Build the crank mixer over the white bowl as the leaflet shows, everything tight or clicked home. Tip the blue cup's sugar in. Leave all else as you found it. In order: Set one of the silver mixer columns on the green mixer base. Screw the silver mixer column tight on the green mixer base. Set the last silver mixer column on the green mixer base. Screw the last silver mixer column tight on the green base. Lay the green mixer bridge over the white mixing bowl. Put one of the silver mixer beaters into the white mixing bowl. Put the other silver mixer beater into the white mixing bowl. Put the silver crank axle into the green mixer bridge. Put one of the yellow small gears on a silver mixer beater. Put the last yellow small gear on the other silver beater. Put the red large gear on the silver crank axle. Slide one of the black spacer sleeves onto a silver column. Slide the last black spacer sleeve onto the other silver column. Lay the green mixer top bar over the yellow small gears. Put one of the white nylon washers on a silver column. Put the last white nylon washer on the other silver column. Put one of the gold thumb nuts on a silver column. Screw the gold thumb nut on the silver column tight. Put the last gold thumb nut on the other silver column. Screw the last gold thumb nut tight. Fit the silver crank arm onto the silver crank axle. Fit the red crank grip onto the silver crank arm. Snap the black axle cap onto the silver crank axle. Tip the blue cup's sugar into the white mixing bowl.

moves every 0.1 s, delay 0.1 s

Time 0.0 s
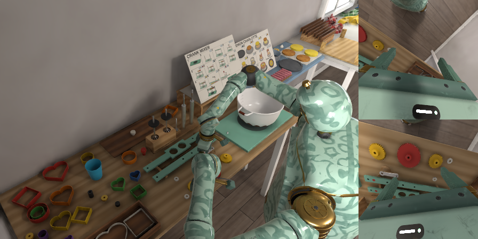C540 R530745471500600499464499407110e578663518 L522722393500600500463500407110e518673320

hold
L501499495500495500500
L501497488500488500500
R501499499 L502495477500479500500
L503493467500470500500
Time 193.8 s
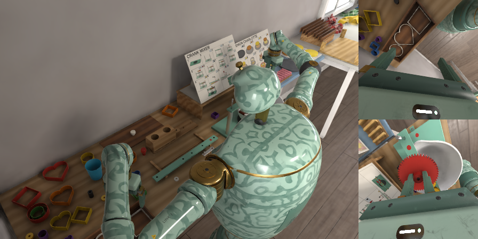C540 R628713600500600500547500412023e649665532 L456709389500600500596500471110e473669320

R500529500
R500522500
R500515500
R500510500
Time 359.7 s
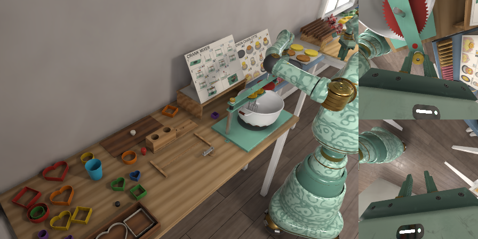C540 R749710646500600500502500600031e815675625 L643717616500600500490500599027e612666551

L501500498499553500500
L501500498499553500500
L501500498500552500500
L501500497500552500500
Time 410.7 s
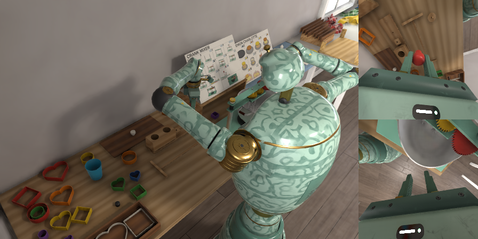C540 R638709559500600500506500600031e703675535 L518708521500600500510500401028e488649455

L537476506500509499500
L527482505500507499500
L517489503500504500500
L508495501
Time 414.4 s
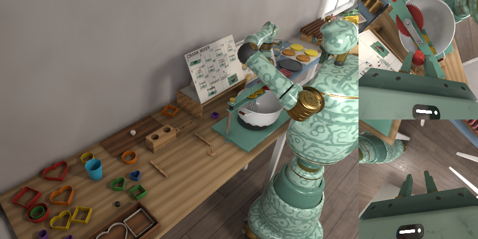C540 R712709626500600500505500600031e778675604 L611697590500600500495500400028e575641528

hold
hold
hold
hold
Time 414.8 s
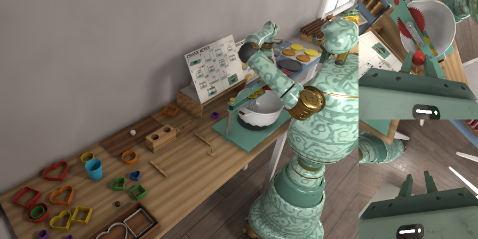C540 R714709628500600500504500600031e779675605 L612697591500600500495500400028e576641529

L499503498
L497506496500499500500
L496507496
L497506497
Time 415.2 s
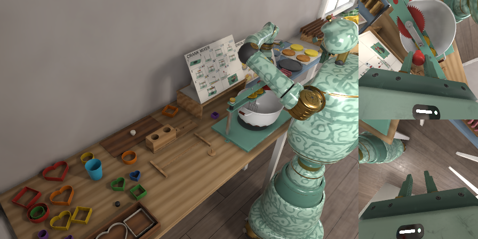C540 R714709628500600500504500600031e779675605 L612698591500600500496500400028e575642528

hold
L500500499
hold
hold
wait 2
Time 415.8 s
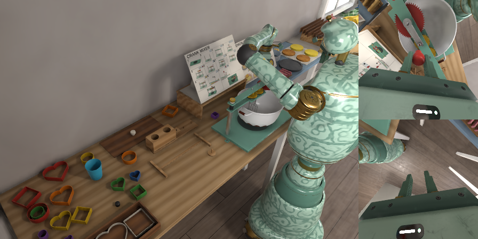C540 R714709628500600500504500600031e779675605 L611700590500600500496500400028e574643528

hold
L507500500
L514501500
L512504499
L507507499
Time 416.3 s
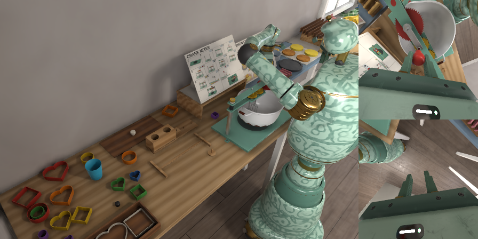C540 R714709628500600500504500600031e779675605 L615700590500600500496500400028e575643529

hold
hold
L500500500
hold
hold
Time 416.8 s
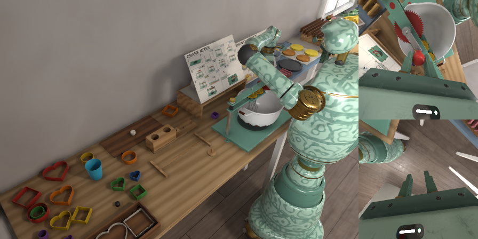C540 R714709628500600500504500600031e779675605 L615702590500600500496500400028e575644530

hold
L500502499
L500504499
L500504499
L500504499
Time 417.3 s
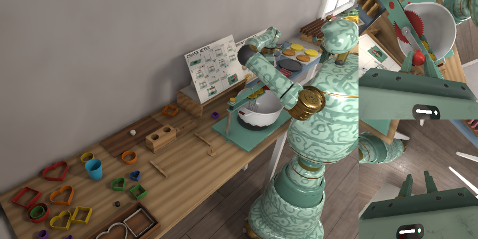C540 R714709628500600500504500600031e779675605 L616703590500600500496500400028e575645530

hold
hold
hold
L500506500
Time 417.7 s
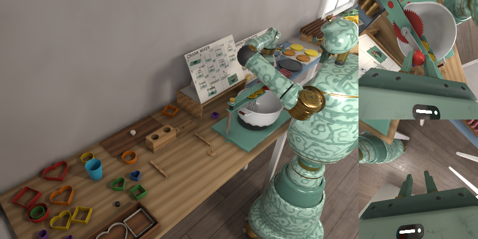C540 R714709628500600500504500600031e779675605 L615704590500600500496500400028e575645530

L500512500
L500512500
L500509499
L501508499
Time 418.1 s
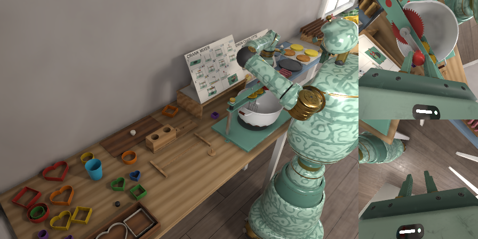C540 R714709628500600500504500600031e779674605 L615707590500600500496500400028e574647531

hold
L501507501499500500500
hold
L501506500
L501501501
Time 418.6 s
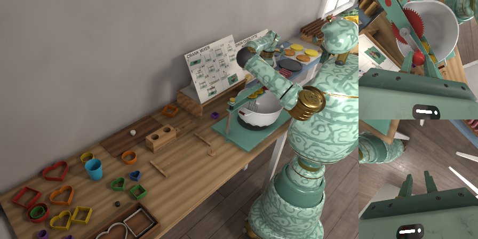C540 R714709627500600500504500600031e779675605 L615708590500600501497501400028e574647531

L501495501
L501492500
L500490499
L500493499
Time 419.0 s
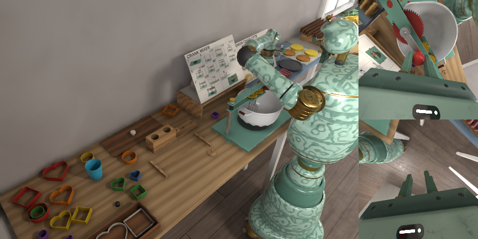C540 R714710628500600500505500600031e779675605 L616706590500600500497500400028e575646531

hold
hold
L500499500
hold
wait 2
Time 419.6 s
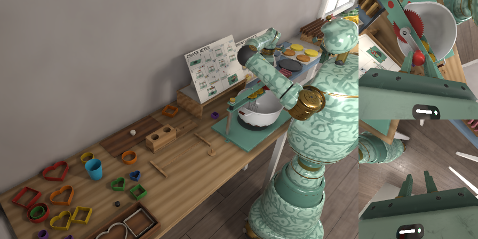C540 R714709628500600500504500600031e779675605 L615704590500600500497500400028e575645530

L500505500
L500509499500500500520
L500506499
L500502499
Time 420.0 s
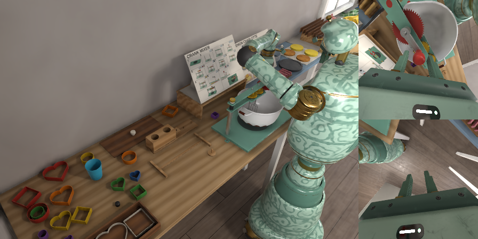C540 R714709628500600500504500600031e779675605 L615707590500600500497500400048e574646531

hold
L500498500
L500491500
L500482499
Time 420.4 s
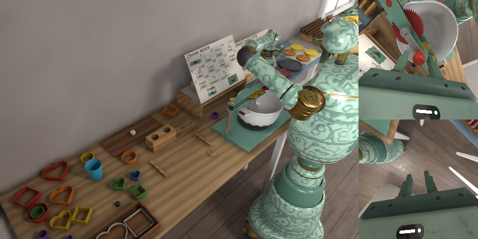C540 R714709628500600500504500600031e779675605 L615706590500600500497500400048e574647531

L497475497
L492473493
L479482483
L467494473
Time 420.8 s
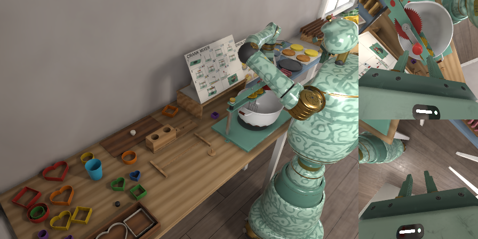C540 R714710628500600500504500600031e779675605 L613696588500600500497500400048e575641528

L461502468500501500500
L461507467
L461510467499501500500
L461512467499501500500
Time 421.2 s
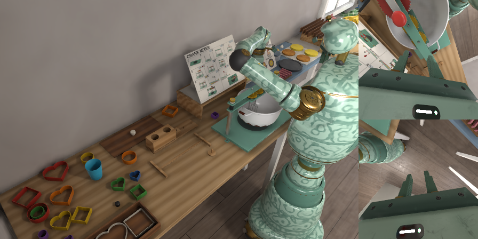C540 R714709628500600500504500600031e779675605 L596697574500600501496501400048e563641512

L461512467
L460512466499501500500
L460512467
L460512467499501501500
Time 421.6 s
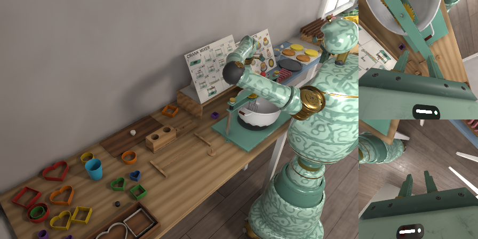C540 R714709628500600500504500600031e779675605 L581702561500600500494500400048e555645493

L460512467
L461513467
L461515468500501500500
L462518469
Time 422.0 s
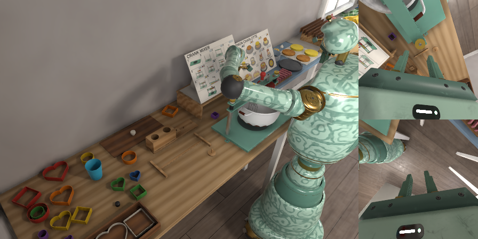C540 R714709628500600500504500600031e779675605 L562708545500600500493500400048e551650475

L464523470499501501500
L467528472499501501500
L468532473
L468533474
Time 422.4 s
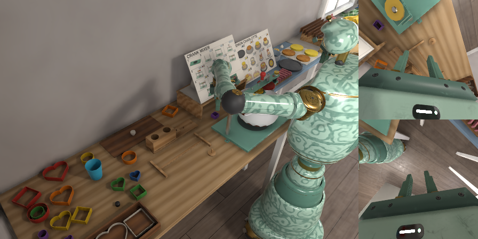C540 R714709628500600500505500600031e779675605 L548717533500600500492500400048e551657461

L469533474500501501500
L469532474
L469532474
L469533473499501500500
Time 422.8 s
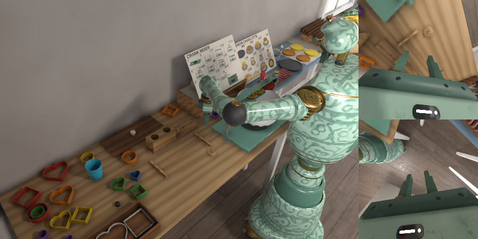C540 R714709628500600500504500600031e779675605 L532734520500600500491500400048e552664453

L469532474
L469532474
L469532474
L469532475500501501500
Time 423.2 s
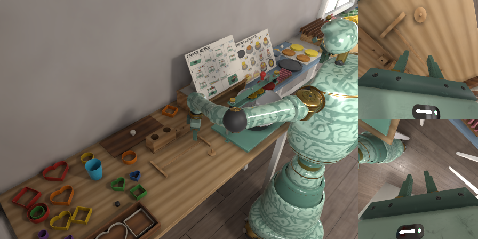C540 R714709628500600500504500600031e779675605 L518749509501600500490500401048e553670450

L472529477
L476525480
L482518486
L488511491
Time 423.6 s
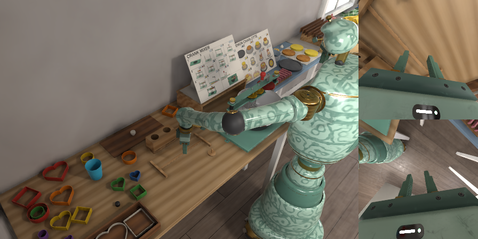C540 R714709628500600500504500600031e779675605 L507761499500600500489500401048e552674452

L494505496
hold
hold
hold
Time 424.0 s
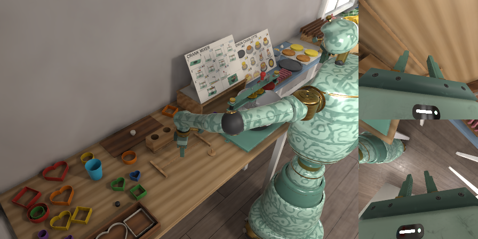C540 R714709628500600500504500600031e779675605 L505763497500600500489500401048e552676453

hold
hold
L501500500
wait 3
B500501500
B500506500
B500512500
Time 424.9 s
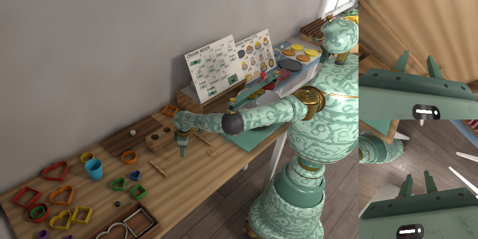C540 R714709628500600500504500600031e779675605 L505763497500600500489500401048e552676453

B500518500
B500525499
B500531499
B500536499
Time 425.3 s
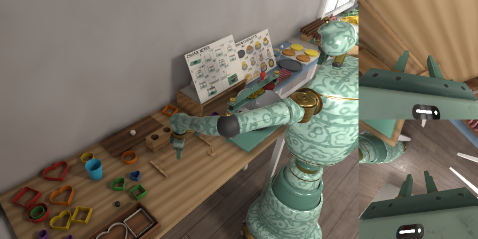C540 R709710624500600500505500600031e773675599 L500763493500600500489500401048e546676448

B501540499
B501545499
B500548499
B500551499
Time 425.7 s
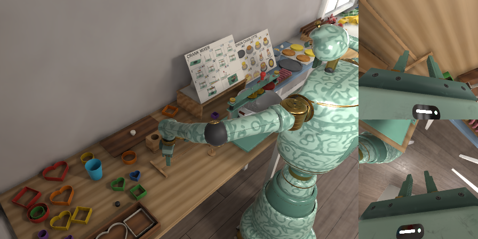C540 R695710611500600500505500600031e760675587 L486763481500600500489500401048e533676436

B500553499
B500555499
B500555499
B501555499
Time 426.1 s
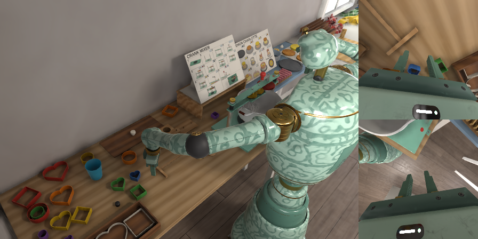C540 R678709595500600500505500600031e744675571 L469763465500600500488500401048e515676421

B501553499
B500552499
B500549499
B500546499
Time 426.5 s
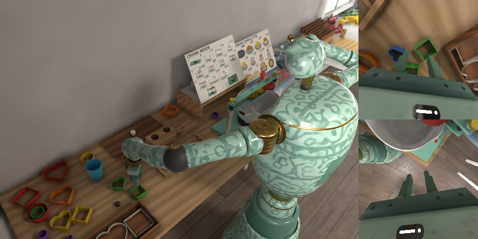C540 R663709580500600500506500600031e726675555 L453763452500600500488500401048e498676405

B500542499
B500537499
L501499501 B501532499
B501526500
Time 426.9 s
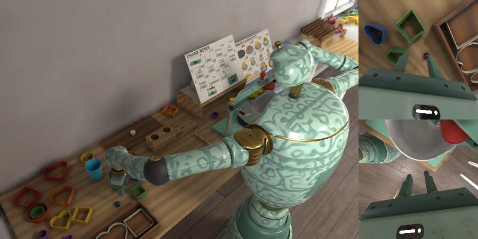C540 R647709566500600500506500600031e713675542 L437764438500600500488500401048e484676393

B500520500
B500514499
B500507500
hold
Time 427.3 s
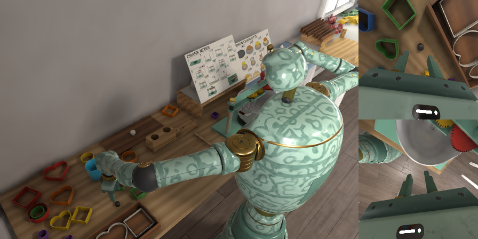C540 R640709559500600500506500600031e706675536 L430764432500600500487500401048e476676387

hold
hold
hold
L501507496500500500493
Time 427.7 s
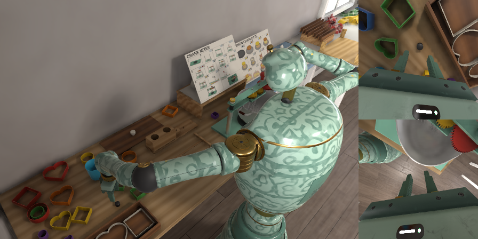C540 R640710559500600500506500600031e705675536 L429763432500600500488500401048e476676387

L503514493500499500492
L504515492
L502512493
L501507495
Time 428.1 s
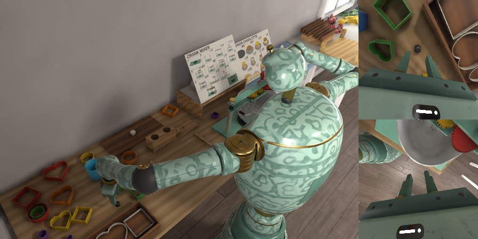C540 R640709559500600500506500600031e705675536 L430767430500600500488500401040e476677386

hold
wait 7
L500500499
hold
hold
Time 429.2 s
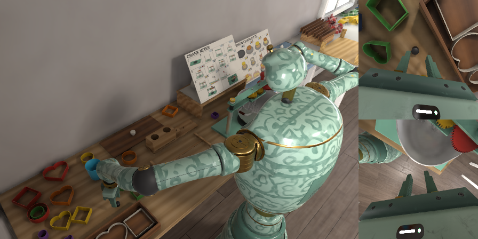C540 R640709559500600500506500600031e705675536 L431770428500600500488500401040e476678386

hold
L501506504
L501513508
L500516507
L500516502
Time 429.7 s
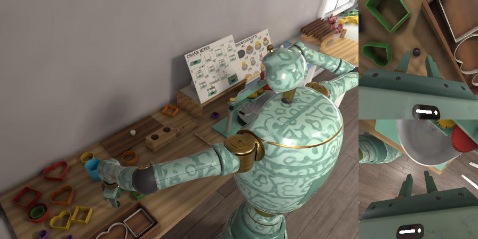C540 R640709559500600500506500600031e705675536 L431773430500600500488500401040e476680389

L500513499
L500510499
L500505500
hold
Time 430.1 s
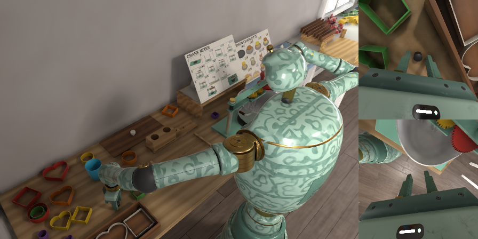C540 R640709559500600500506500600031e705675536 L431779430500600500489500401040e475683392

hold
L501500499500500500460
hold
L500500500
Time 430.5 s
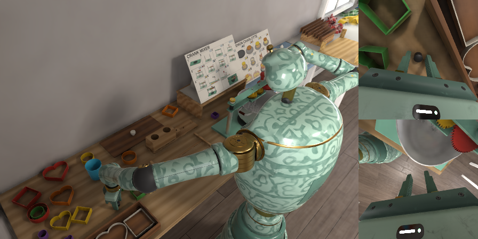C540 R640709559500600500506500600031e705675536 L431780431500600500489500401022e475683392

hold
hold
hold
L500491500
L500481500
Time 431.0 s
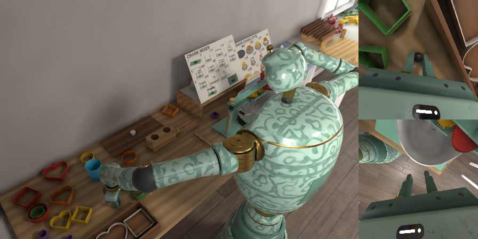C540 R640709559500600500506500600031e705675536 L431780431500600500489500401021e475683392

L500471500
L500466500
L500471500500500499500
L500481500
